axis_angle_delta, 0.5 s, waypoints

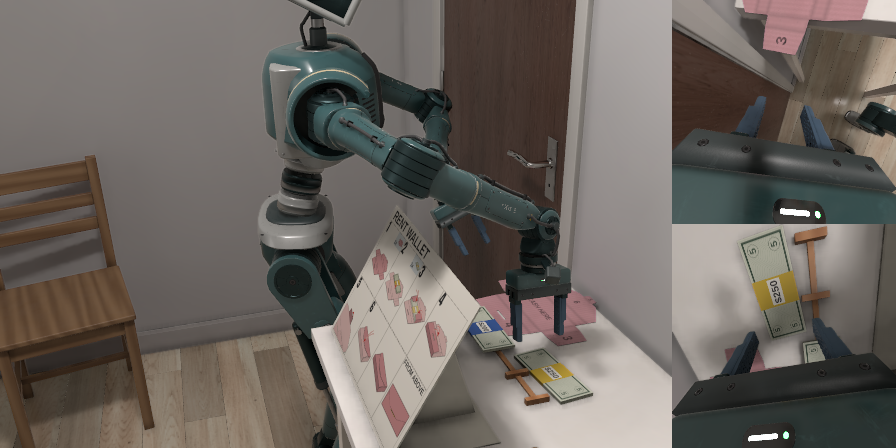R 417 -453 65, 0 -21 -98, -97 -26 5, 76. L 372 -49 57, 43 -31 -85, -90 -26 -36, 50. Base. Camera 66 -1637 828, -1 92 -40, 100 -1 -6

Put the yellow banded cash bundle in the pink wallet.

right position: 1.2 -5.0 -0.7; rotation: 0.18 -0.75 0.63 4.9; gripper: 8.4
